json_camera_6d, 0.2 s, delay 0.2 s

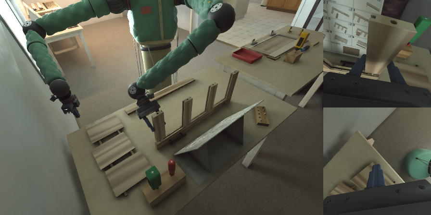R -506 48 969, 7 72 69, -11 -68 72, 0. L -17 90 784, 53 84 -13, -81 45 -38, 55. Base. Camera 782, -7 -72 -69
{"right": {"position": [-0.506, 0.048, 0.969], "rotation": [-0.991, 0.132, -0.032, -0.114, -0.685, 0.720], "gripper": 0.000}, "left": {"position": [-0.017, 0.090, 0.784], "rotation": [0.260, -0.308, -0.915, -0.809, 0.447, -0.381], "gripper": 0.055}, "base": [0.000, 0.000, 0.000]}

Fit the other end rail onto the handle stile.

{"right": {"position": [-0.506, 0.048, 0.969], "rotation": [-0.991, 0.132, -0.033, -0.115, -0.684, 0.720], "gripper": 0.000}, "left": {"position": [-0.023, 0.092, 0.789], "rotation": [0.262, -0.314, -0.912, -0.810, 0.443, -0.385], "gripper": 0.044}, "base": [0.000, 0.000, 0.000]}
